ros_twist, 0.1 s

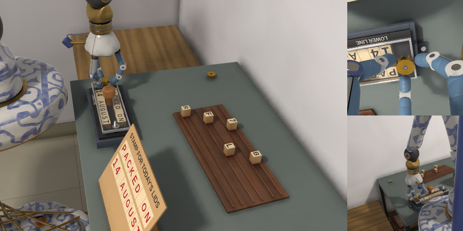R 338 82 863, -1 1 -100, 64 77 0, 32, tips 0 -24 147, 21 12 146, -21 12 146. Base. Camera 242 -929 1499, 23 76 -61, 96 -27 3

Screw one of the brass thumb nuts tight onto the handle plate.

twist: {linear: {x: 0.000, y: 0.000, z: 0.000}, angular: {x: 0.05, y: 0.01, z: 2.03}}
gripper: {position: 0.032}
thumb: {thumb_x: 0.000, thumb_y: 0.000, thumb_z: 0.000}
index: {index_x: 0.000, index_y: 0.000, index_z: 0.000}
middle: {middle_x: 0.000, middle_y: 0.000, middle_z: 0.000}
cmd_vel: {linear: {x: 0.000, y: 0.000}, angular: {z: 0.00}}
